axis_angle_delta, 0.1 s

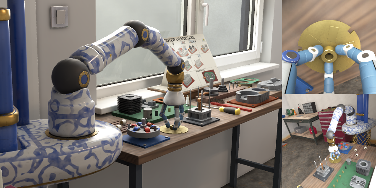R 592 304 12, -1 1 -100, 71 -71 -1, 28, tips 0 -21 147, 19 11 147, -20 11 147. Base. Camera -354 -1316 567, 43 88 -22, 90 -44 1

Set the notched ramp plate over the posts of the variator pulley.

position: 0.0 0.0 0.0; gripper: 1.1; thumb: 0.0 0.8 -0.3; index: -0.9 -0.6 -0.5; middle: 0.9 -0.5 -0.4
base: 0.0 0.0 0.0
